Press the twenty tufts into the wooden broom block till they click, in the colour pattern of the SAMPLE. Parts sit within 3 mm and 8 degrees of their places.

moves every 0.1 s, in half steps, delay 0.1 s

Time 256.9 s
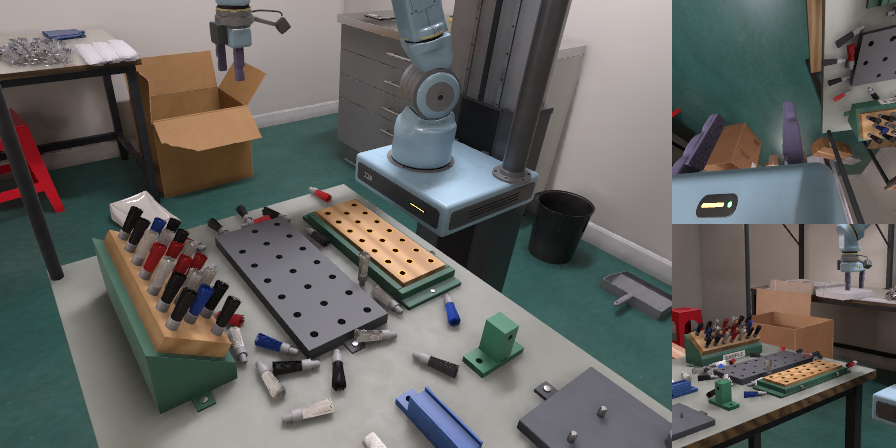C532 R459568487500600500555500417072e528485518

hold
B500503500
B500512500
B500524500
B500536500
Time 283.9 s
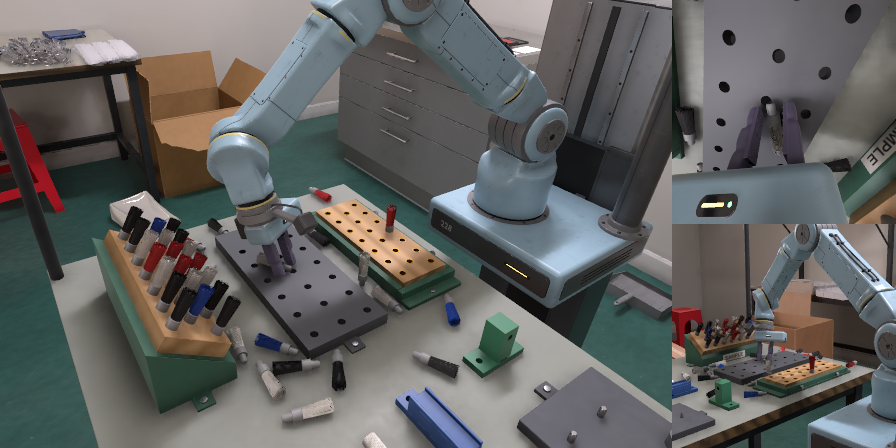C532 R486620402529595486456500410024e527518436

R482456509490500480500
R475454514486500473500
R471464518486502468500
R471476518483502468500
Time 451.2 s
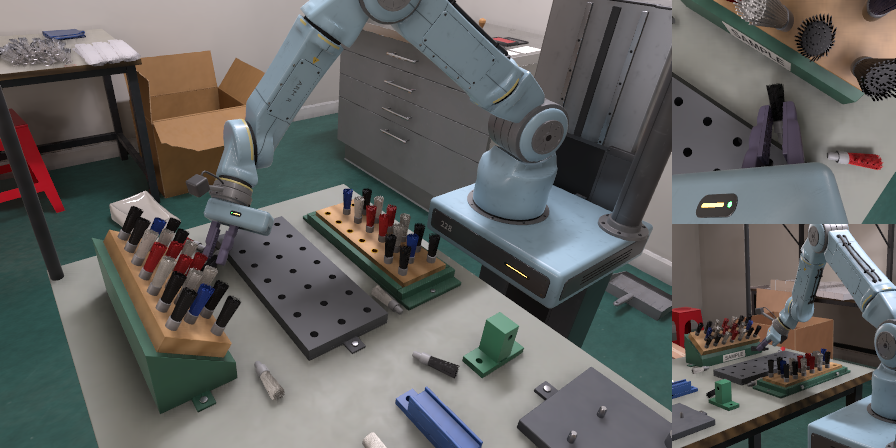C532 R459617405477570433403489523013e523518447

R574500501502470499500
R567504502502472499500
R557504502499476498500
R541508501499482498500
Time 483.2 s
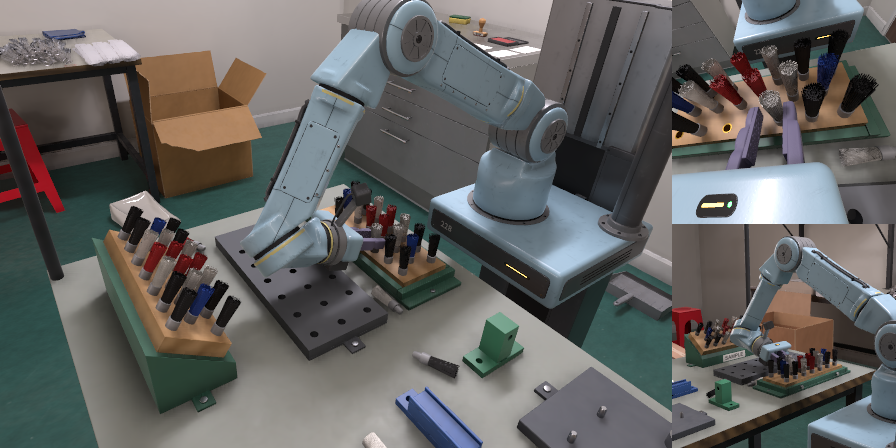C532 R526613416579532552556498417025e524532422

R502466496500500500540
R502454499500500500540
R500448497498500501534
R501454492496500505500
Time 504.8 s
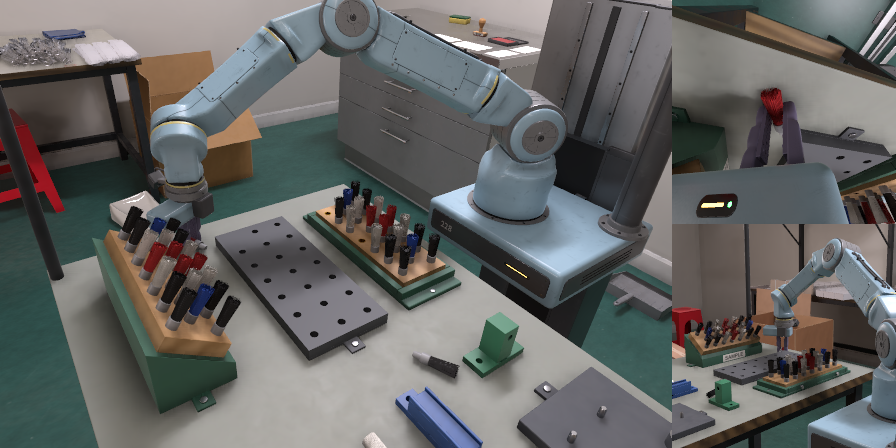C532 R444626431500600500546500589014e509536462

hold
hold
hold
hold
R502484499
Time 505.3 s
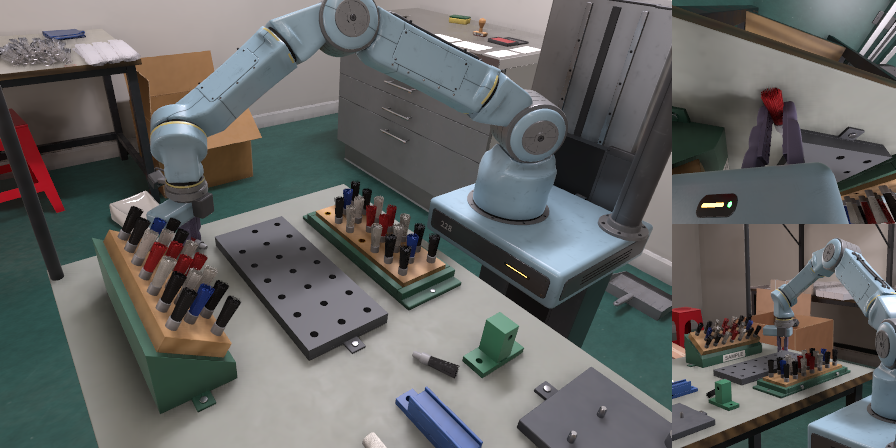C532 R444626431500600500546500589013e509536462

R504468499500502500500
R512462499500510500500
R520470500500518500500
R532480496500526500500
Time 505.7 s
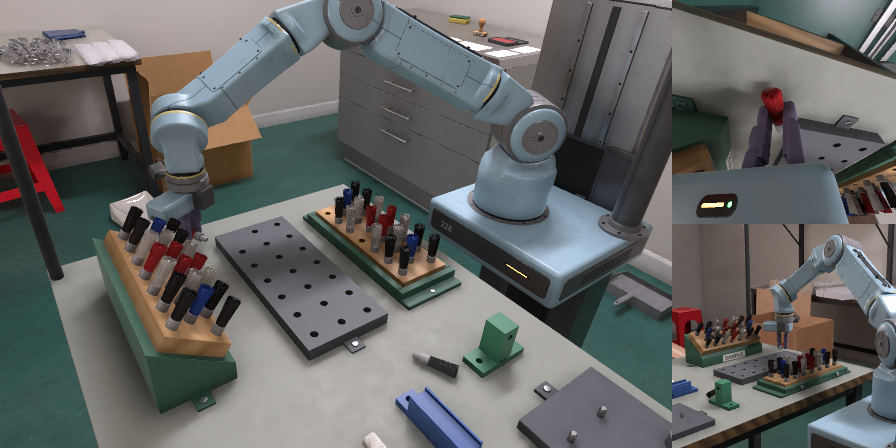C532 R445621430500600500549500587013e510532462

R541488494500532500500
R545496496500534500500
R543500497500534500500
R544500494500534497500
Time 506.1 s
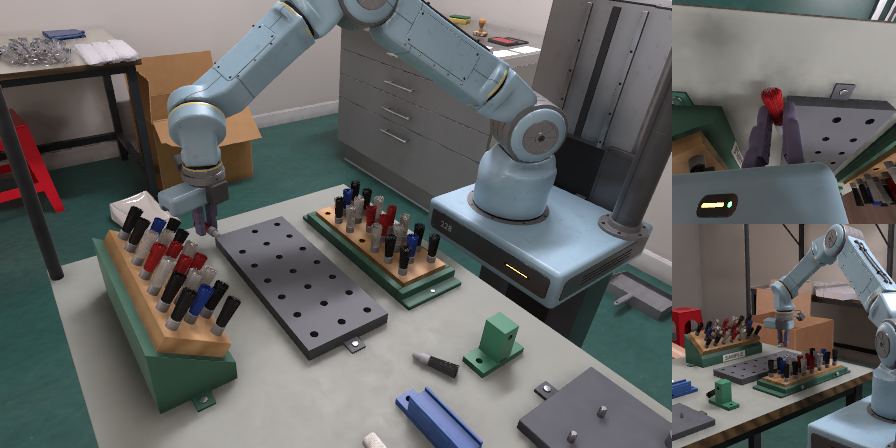C532 R453618429500600500567500574013e516524461

R544498494500534497500
R544500494500534500500
R542500495500534500500
R539502495500530500500
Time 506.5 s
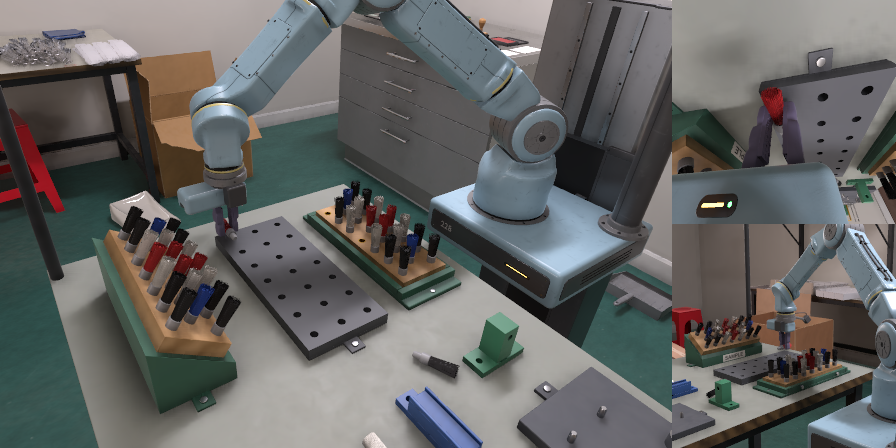C532 R463618428500600500584500555013e520518459

R534504494500526500500
R525508496500520500500
R516512498500512500500
R507512500500506500500
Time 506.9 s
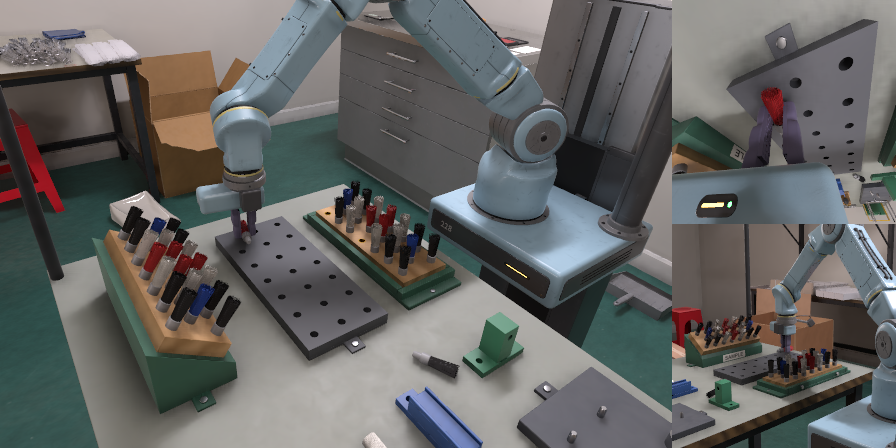C532 R469619427500600500592500538013e524514456

R502510499
R500506500
hold
hold
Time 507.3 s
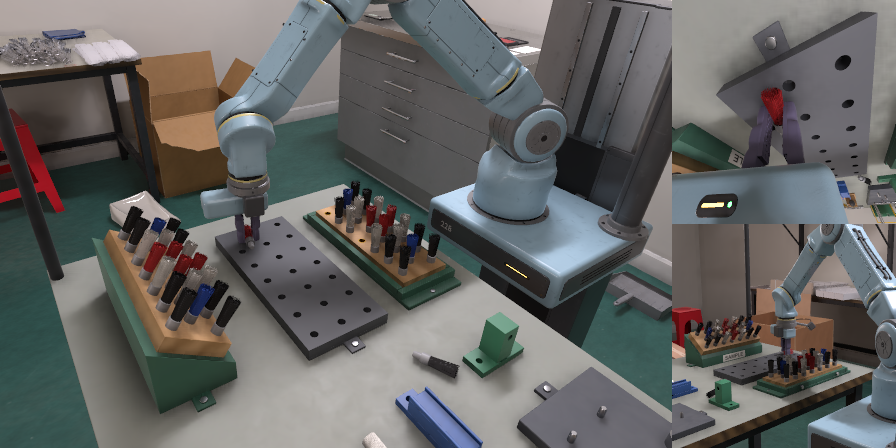C532 R471621427500600500594500534013e524514456

R500500500500500500512
hold
hold
hold
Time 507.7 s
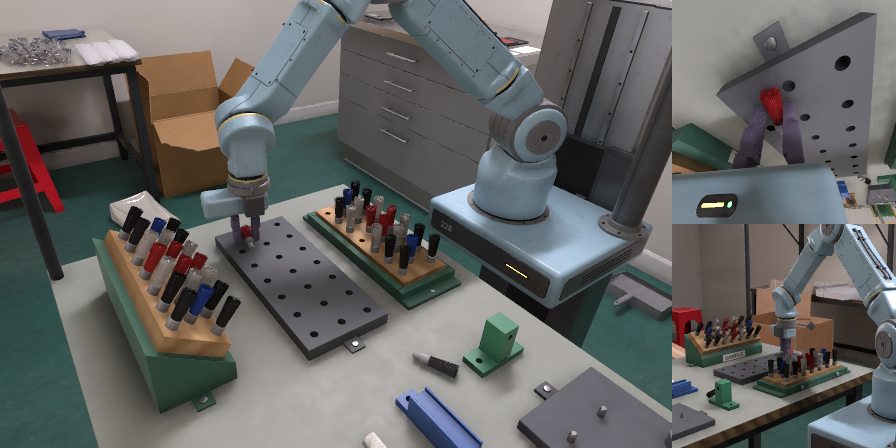C532 R471621427500600500594500534021e524514456

R501498502
R504492502
R505482504495500496500
R502466506484500492500
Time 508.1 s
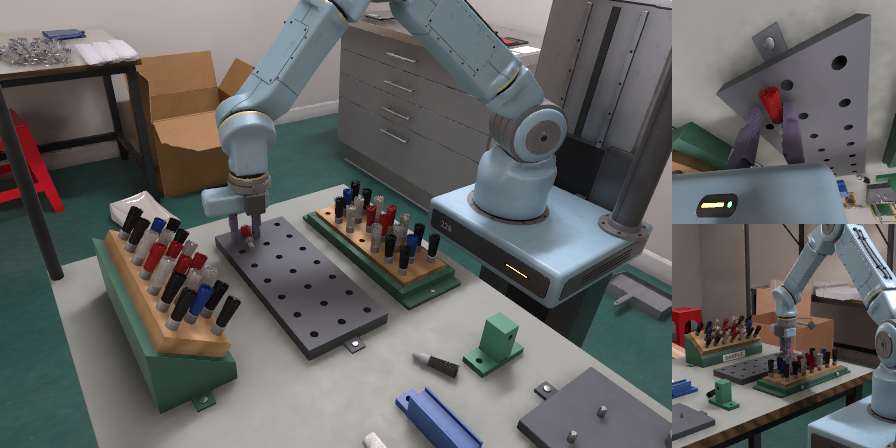C532 R472620427500600500594500535025e524514456

R499454508473500491500
R497448510466500488500
R496458508469500489500
R496478505477500493500
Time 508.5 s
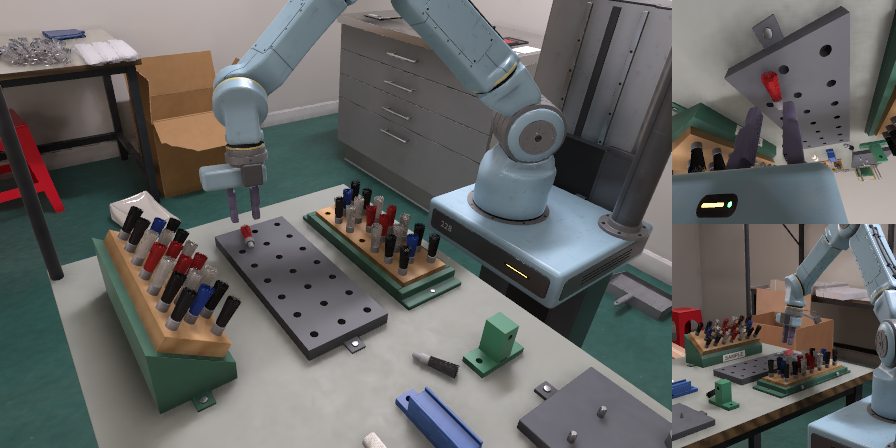C532 R471610429508598480594500534025e525511468

R500492503485500494500
hold
hold
hold
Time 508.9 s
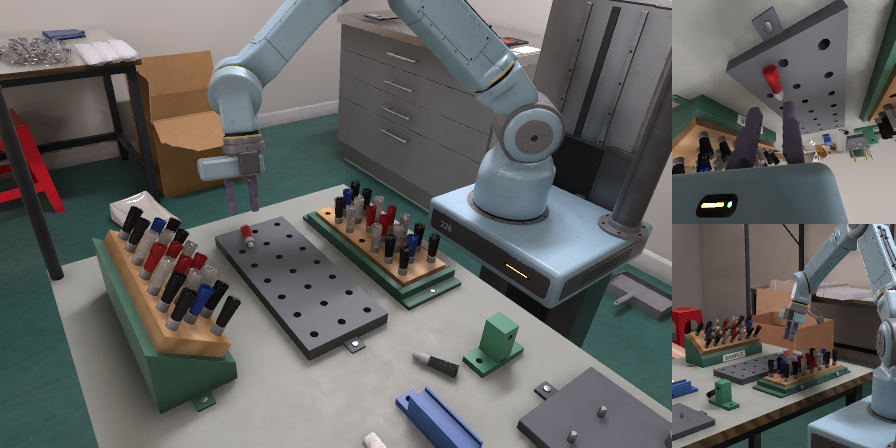C532 R471608430511595471594500535025e524512476

R501522494
R504540489
R503544488
R504538492
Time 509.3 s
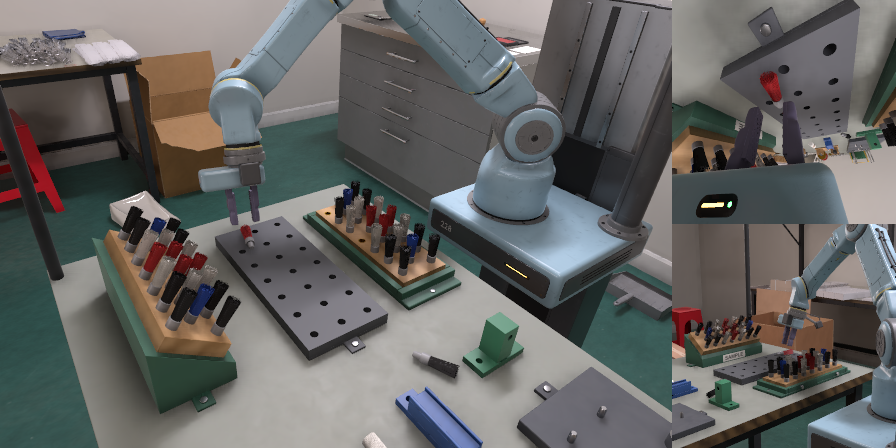C532 R471613428511595471594500535025e523514475

R502532493
R501528494
R500518497
hold
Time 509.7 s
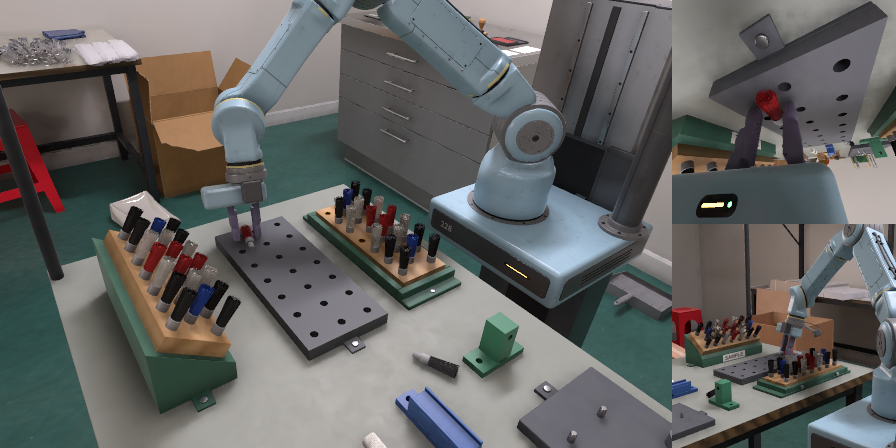C532 R472620427511595471594499535025e519518474

R500502500
R500502500500502500475
hold
R500502500500500500500
hold
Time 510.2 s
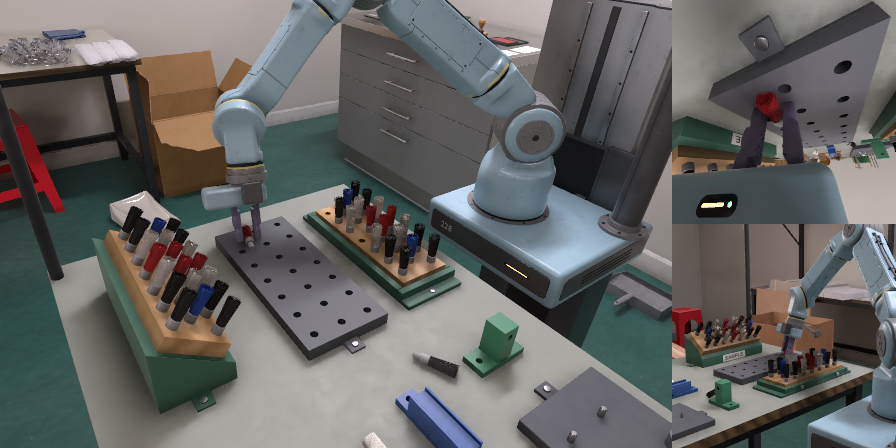C532 R472620427511595471594500534015e519518474

hold
hold
hold
hold
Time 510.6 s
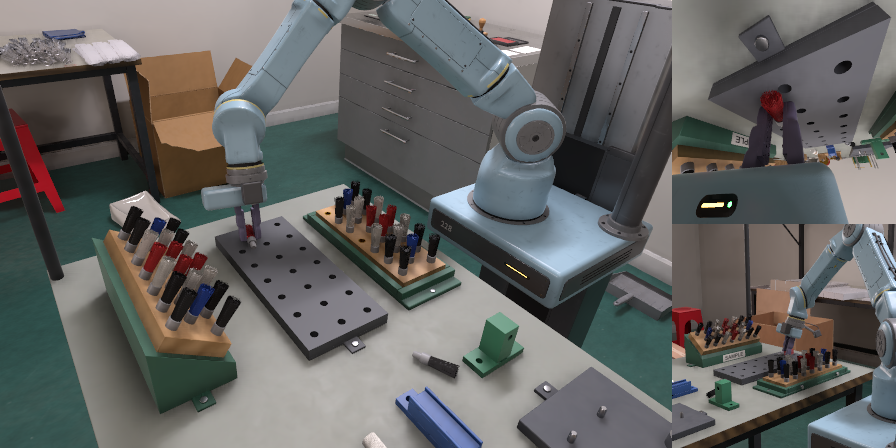C532 R472620427511595471594500534013e519518474

R502482499
R503460500502502499500
R510446500509506498500
R516448498516508495500
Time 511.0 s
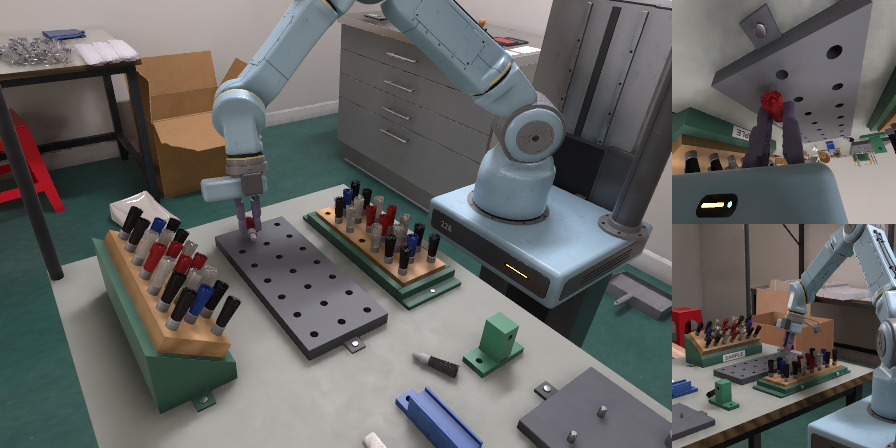C532 R472615427511595472594499533013e521516474

R525458496522514493500
R530474500527518489500
R532488498530520490500
R533494497531520491500
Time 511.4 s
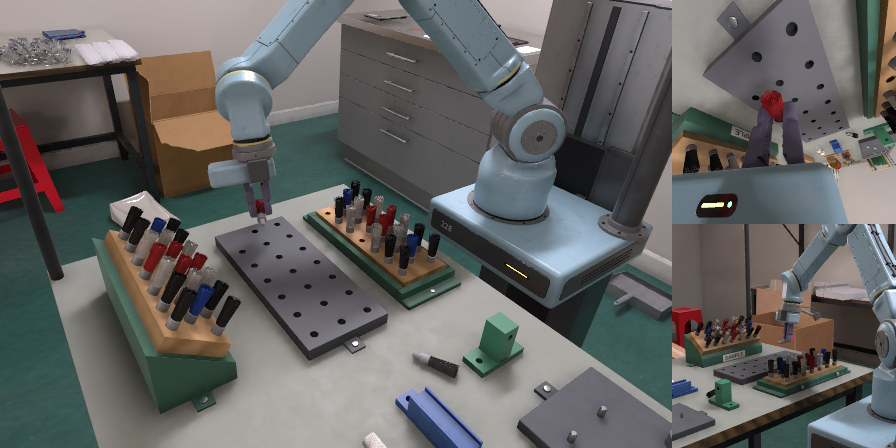C532 R477608427514598485597490523013e528509465

R536498498531518491500
R534500499531518488500
R533500497531520488500
R533500497530520490500
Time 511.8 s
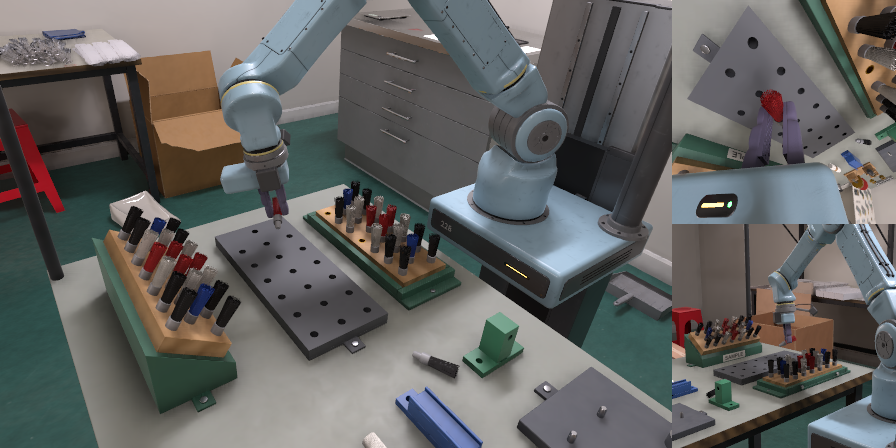C532 R485607426520598505598479505013e531507454

R532500498530520490500
R532500498530518490500
R533500497530518490500
R533500497530520490500
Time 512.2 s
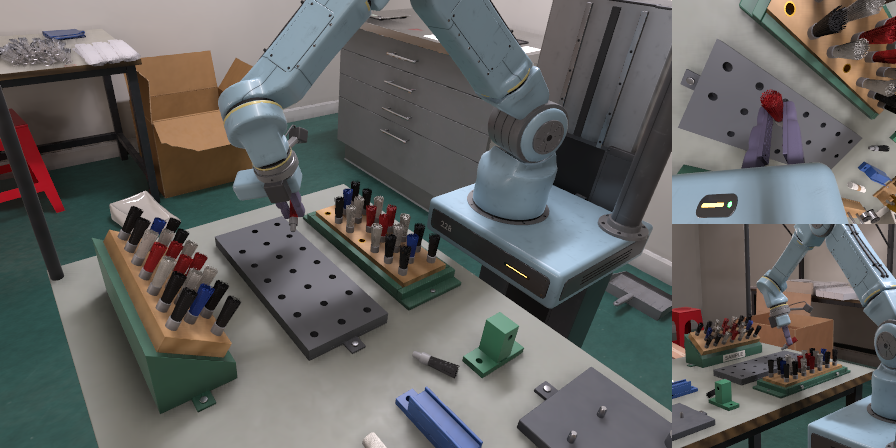C532 R492607426530592523595473485013e532509445

R533500497530520490500
R533500497530518490500
R533500497531520488500
R533500497531520488500
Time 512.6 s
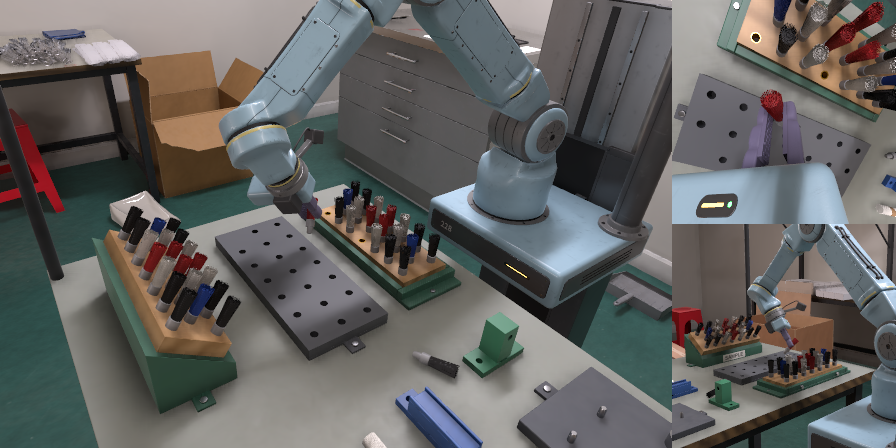C532 R500606425543581540588472463013e532512437

R533500497530520490500
R533500497530518490500
R532502498530518490500
R533500497530520490500
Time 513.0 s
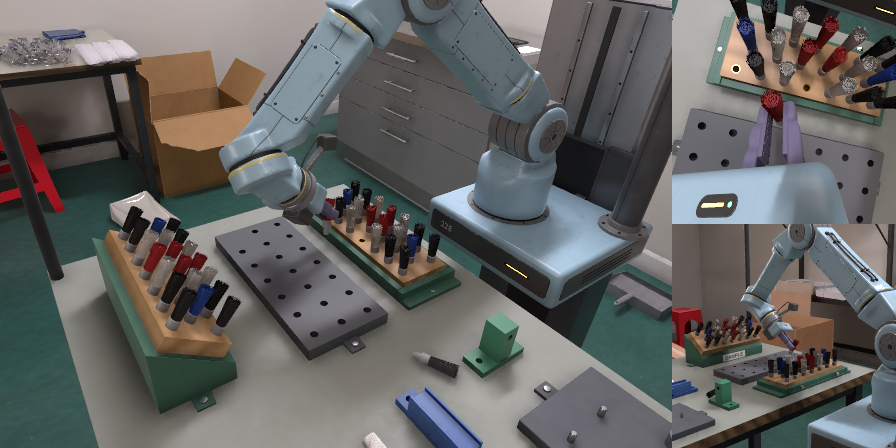C532 R507606424555567550579476444013e531517430

R533500500530520490500
R533500497530520490500
R533502497531520488500
R532500498530520490500
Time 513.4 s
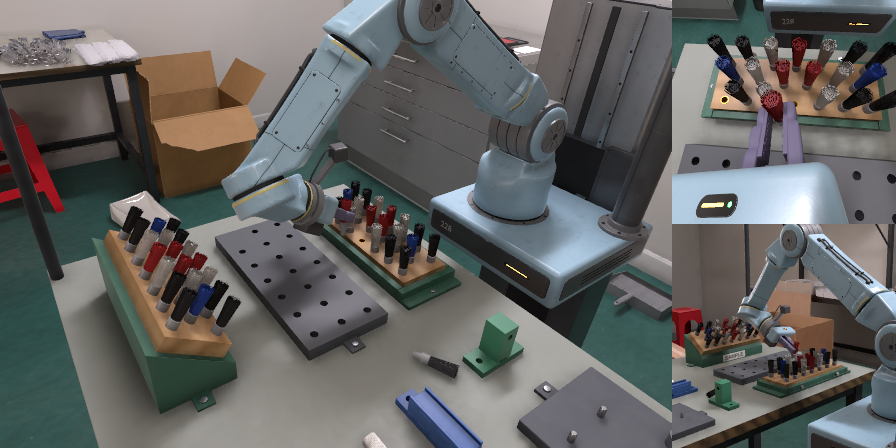C532 R514606424567551554568486428013e530522425

R529502498527518489500
R524504499521514491500
R519510498516510495500
R512512499512508496500
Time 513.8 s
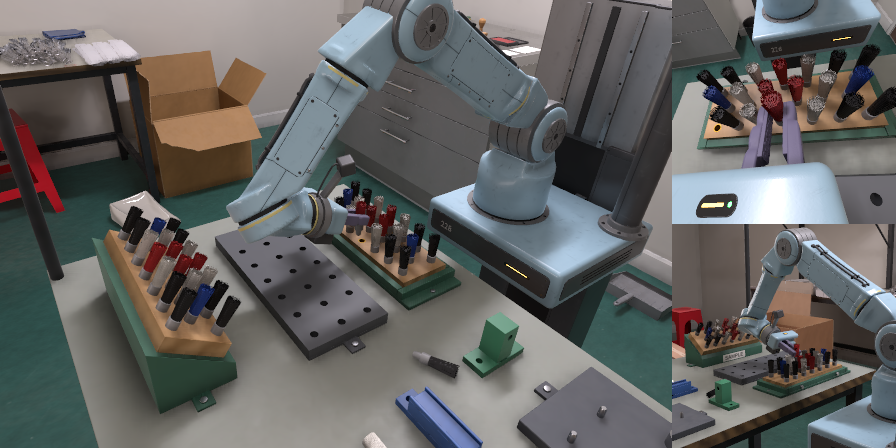C532 R520607423577536553558496419013e528527422

hold
hold
hold
R500500500
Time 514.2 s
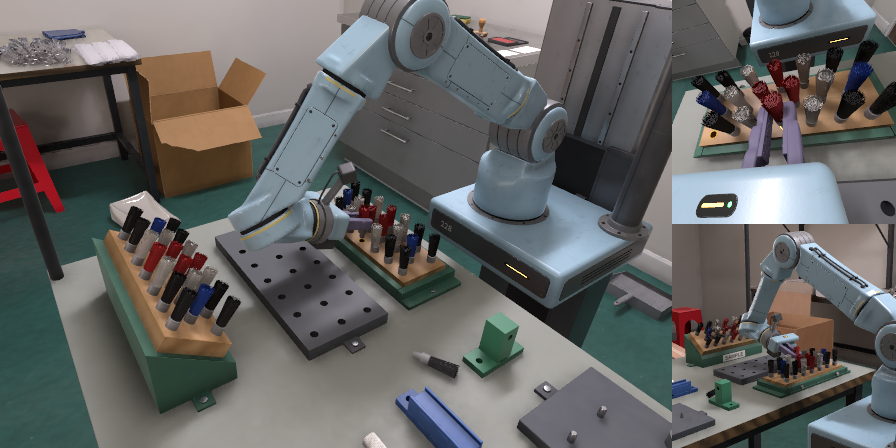C532 R521608423579532552556498417013e527529421

hold
R500504500
R500508500
R500512500
R500512500
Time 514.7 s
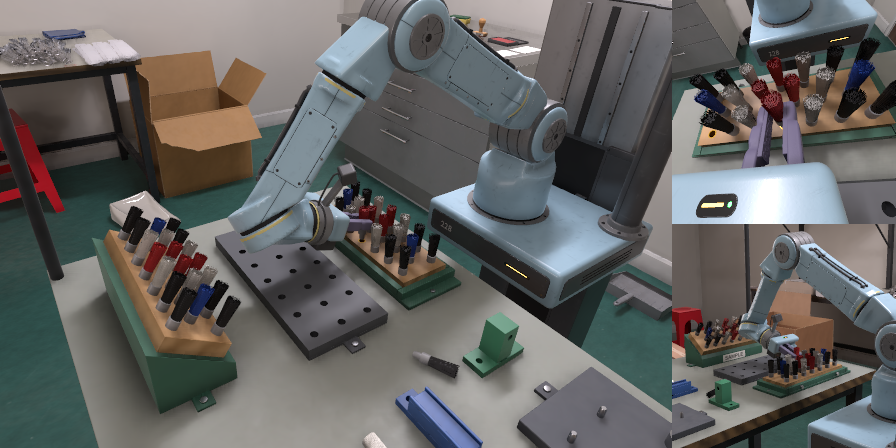C532 R521609423579533552556498417013e527530420

R500514500
R500518500
R500522500
R500522500
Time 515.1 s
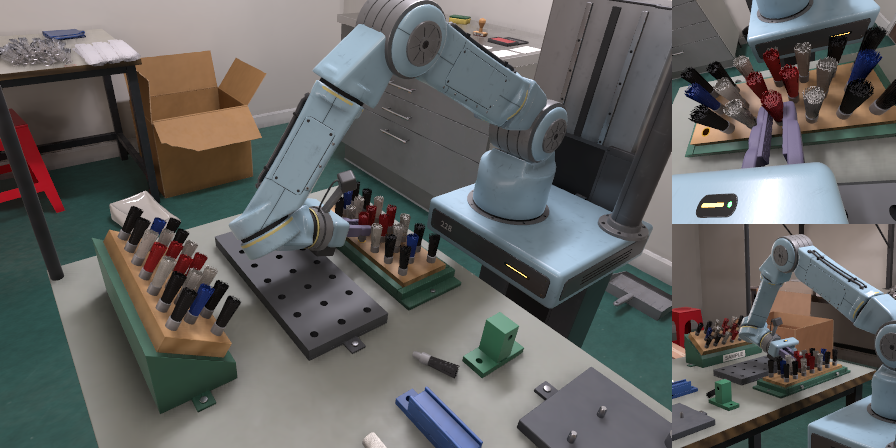C532 R521612423579533552556498417013e526532420

R500520500
hold
R500518500
hold
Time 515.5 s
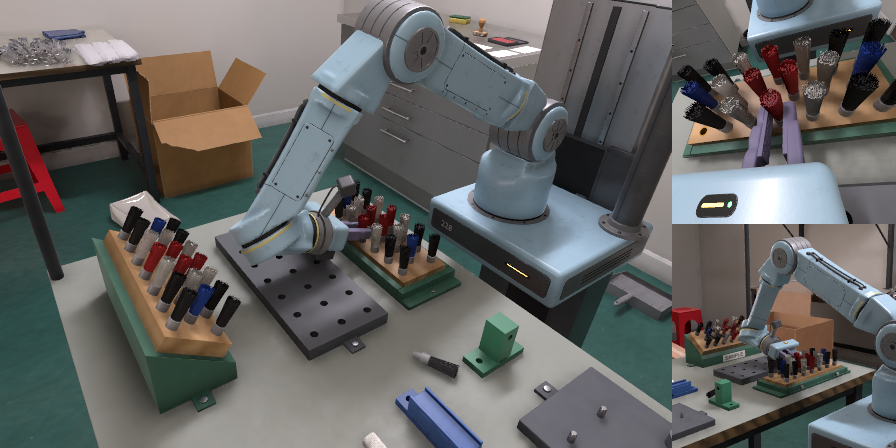C532 R521613423579531553556499417013e526533419

R500516500
R500508500
R500500500
R500498500
hold
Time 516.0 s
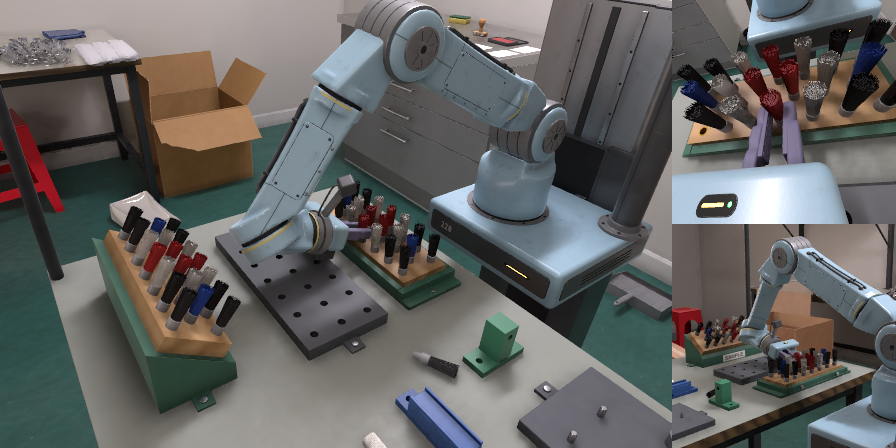C532 R521613423579532552556499417013e526533419

hold
R500498500498500501512
hold
hold
hold
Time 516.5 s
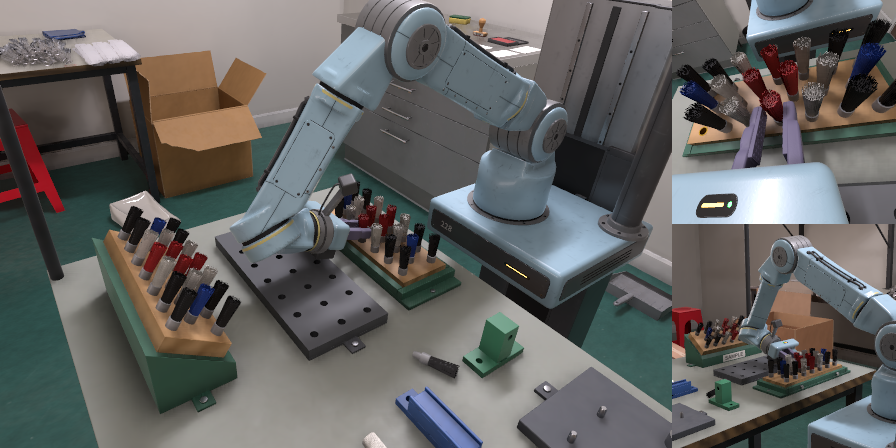C532 R521613423579533552556499417025e526532419

R502498499
R504492495502500499500
R504480495
R502466496
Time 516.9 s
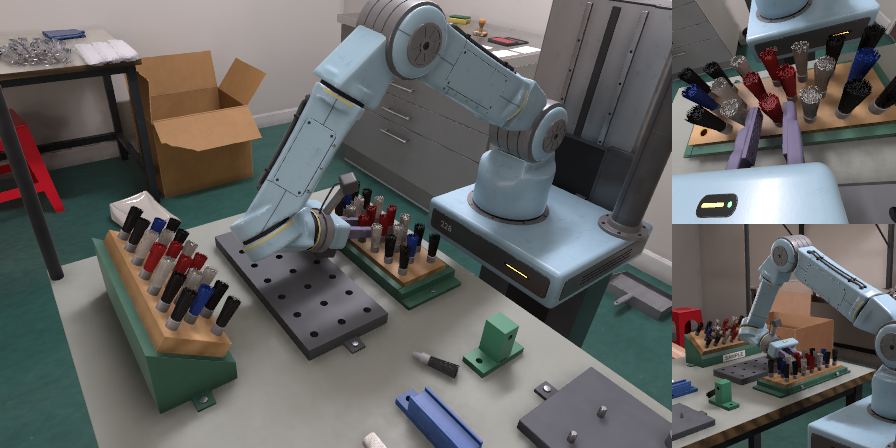C532 R522612423579532552556499417025e527532419

R502454499
R502450496500502500500
R503454490499504506500
R506466478500508513500
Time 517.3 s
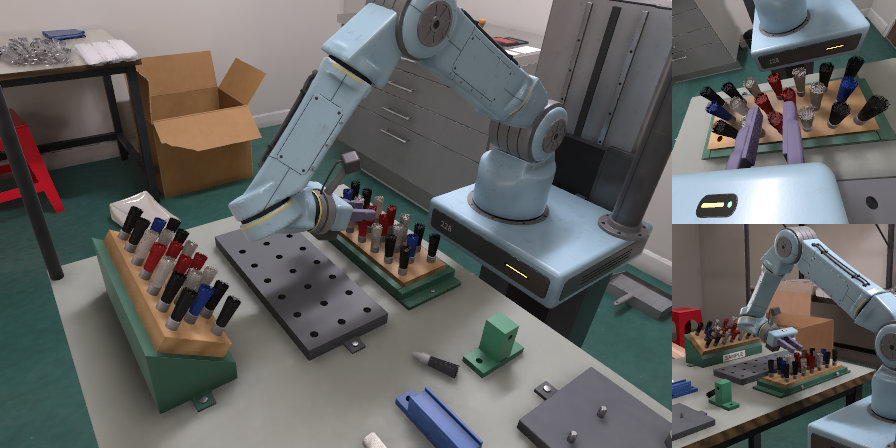C532 R522603422579532552555499417025e529526421

R510482467499514518500
R513494455498520524500
R515498451499522528500
R515500448500522530500
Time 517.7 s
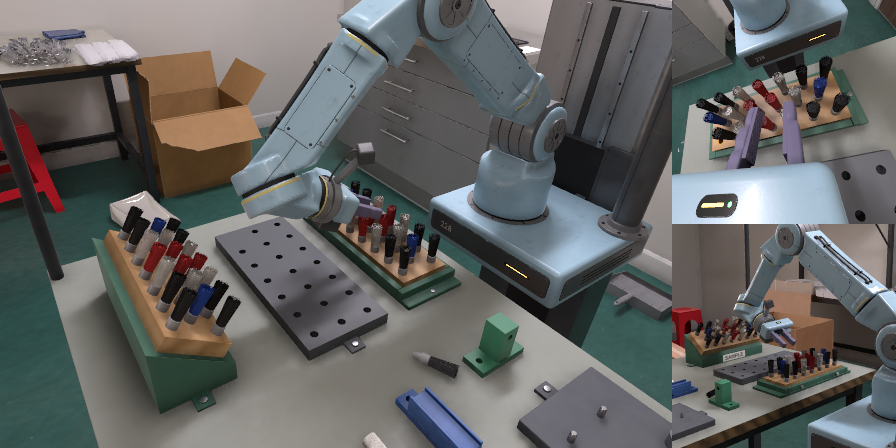C532 R524598414578546542544506411025e535519421

R514500449499522528500
R514502449499522528500
R514502449499522528500
R514502449499522528500e550478479
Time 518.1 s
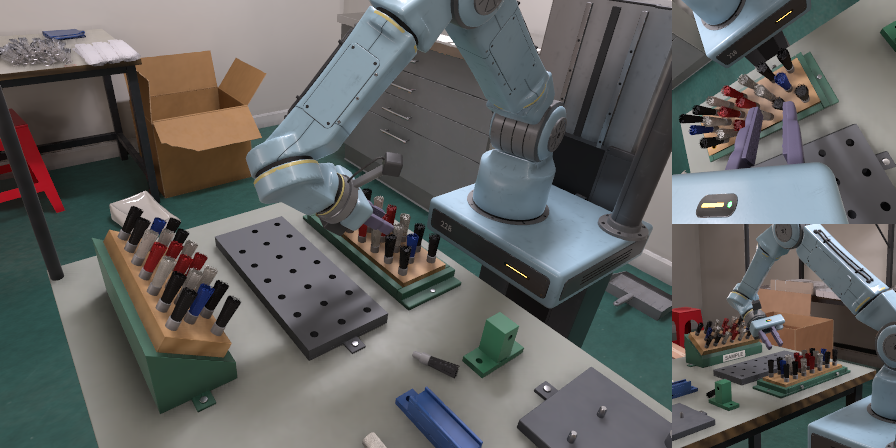C532 R527599403572562530527514405025e544514418

R514500449499524531500
R515500451498522530500
R515500451499522528500
R515500451499522528500
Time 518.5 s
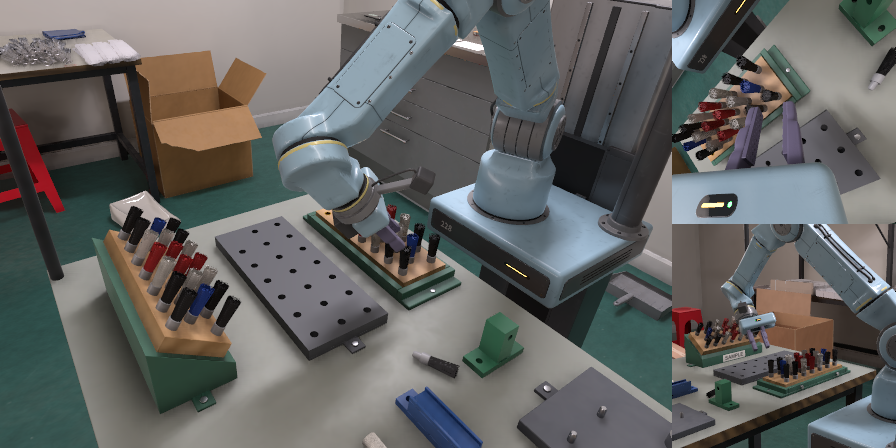C532 R530599393562576519509517402025e554509414

R514500449499522531500
R512500450499522528500
R514500449499522528500
R515500451499522528500
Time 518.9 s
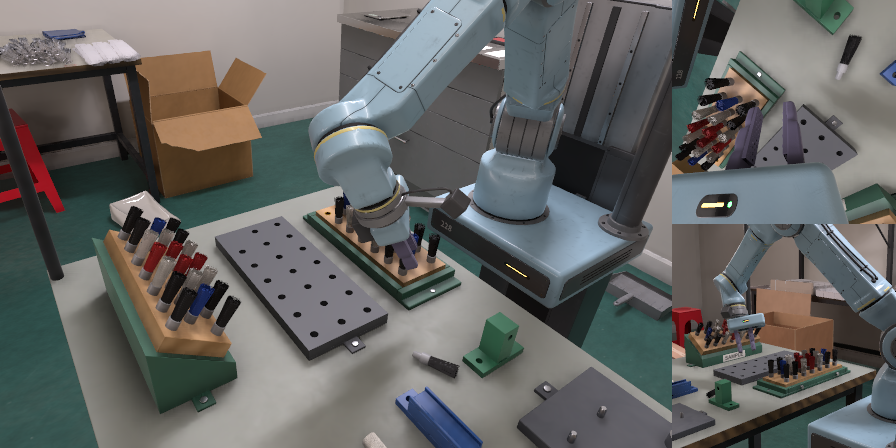C532 R533599381545589509487517402025e565506411

R515502451499522528500
R512508450499522531500
R515518451499522531500
R515532451500522530500
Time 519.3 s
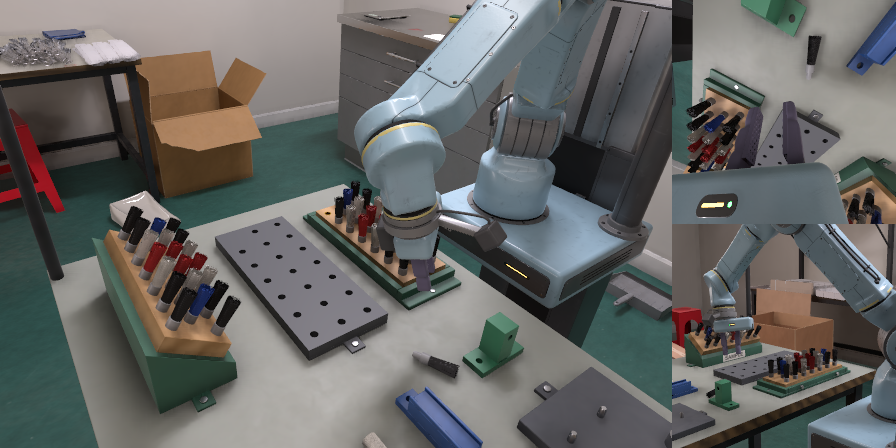C532 R536600370524597503467511406025e577504408

R512544453501520527500
R513548457498518524500e551532458
R510542467497514520500e543530464
R506534478498510514500e528524474
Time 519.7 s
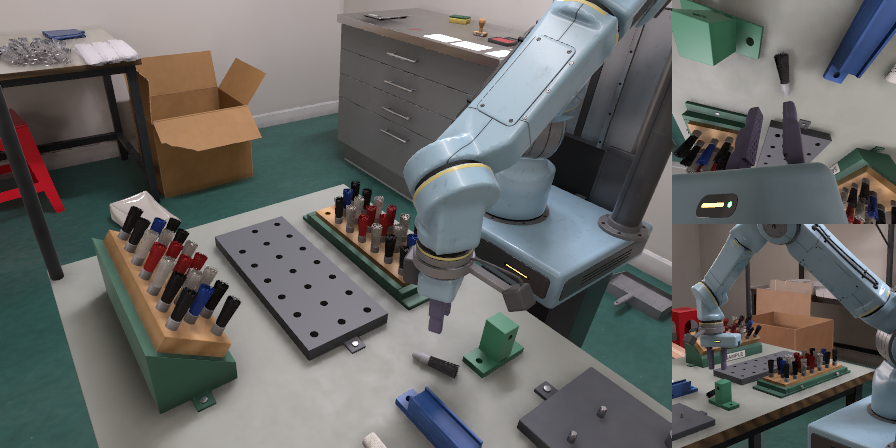C532 R539609360505600500453503412025e588509400

R503522488500506507500e515514483
R502512496
hold
hold
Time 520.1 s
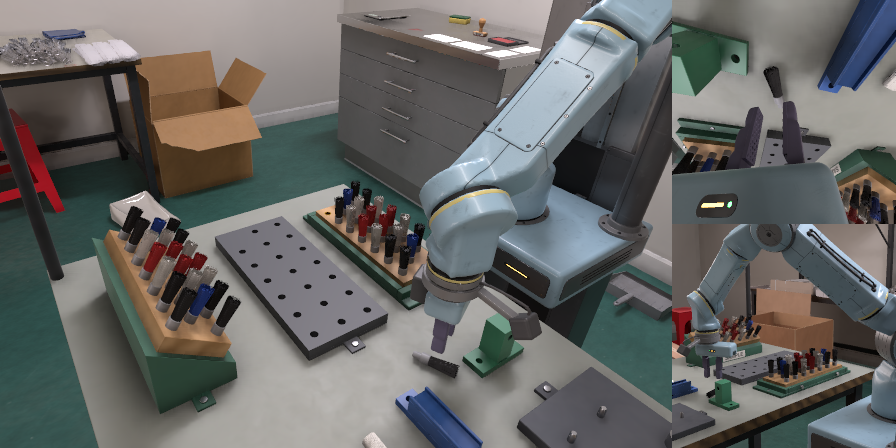C532 R539613358500600501449501414025e592513396

hold
R500520500
R500540500
R500546500
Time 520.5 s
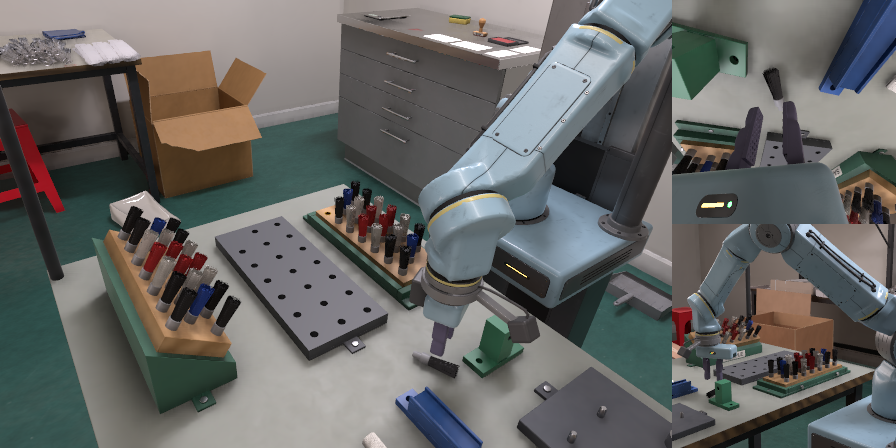C532 R539616358501600500449501414025e591513395

R498538501
R500534500498500501500
R500530500
R500516500
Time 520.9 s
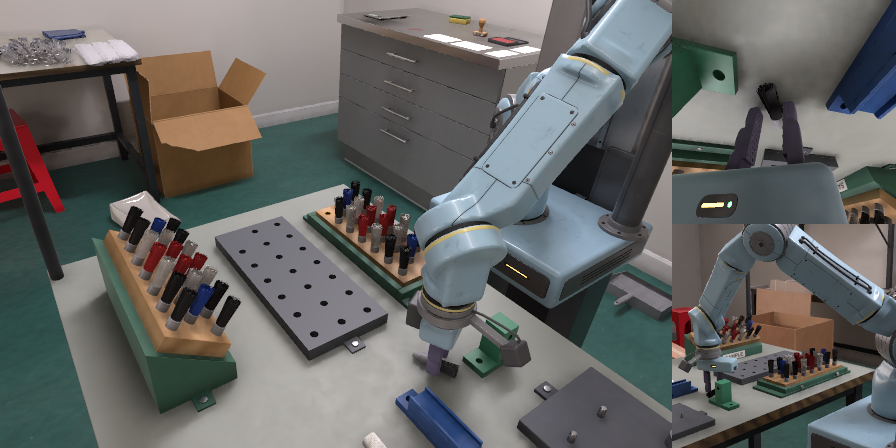C532 R539625358500600500449500414025e589518392

R500506500
R500502500
R500502500500500500475
hold
hold
